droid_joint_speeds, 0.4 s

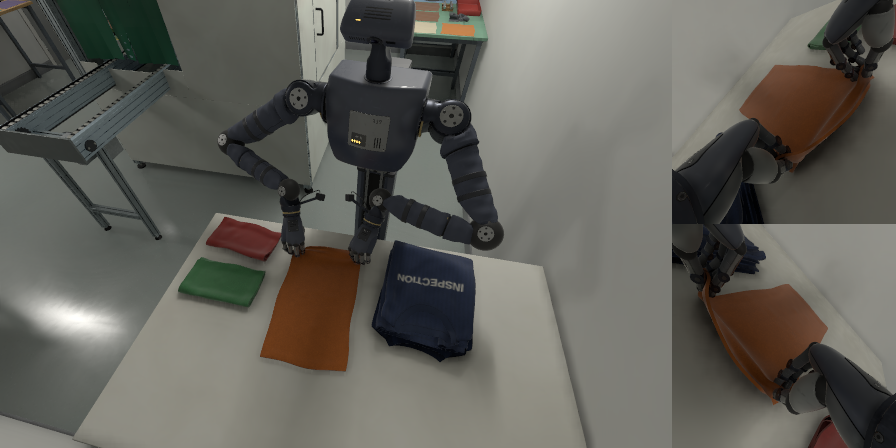R joints 24 58 -67 132 15 -59 51, 368 -150 856, 1 0 -100, 89 45 1, 2, tips 15 36 125, 22 52 126, 4 54 126, -13 47 122, -27 49 109. L joints 51 34 -99 132 8 -89 88, 340 48 869, 0 0 -100, -97 23 0, 0, tips 15 -45 124, 23 -53 126, 2 -48 126, -13 -47 121, -28 -49 109. Torso joints 760. Base. Camera 959 200 1767, -62 -23 -75, -34 94 -1

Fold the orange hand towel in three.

[0.04, 0.01, 0.02, 0.04, 0.06, -0.07, -0.02, 1.00, 0.000, 0.000, 0.000, 0.000, 0.000, 0.000, 0.000, 0.000, 0.000, 0.000, 0.000, 0.000, 0.000, 0.000, 0.000, 0.00, 0.00, 0.00, 0.00, 0.00, 0.00, 0.00, 1.00, 0.000, 0.000, 0.000, 0.000, 0.000, 0.000, 0.000, 0.000, 0.000, 0.000, 0.000, 0.000, 0.000, 0.000, 0.000, 0.000, 0.000, 0.000, 0.000]
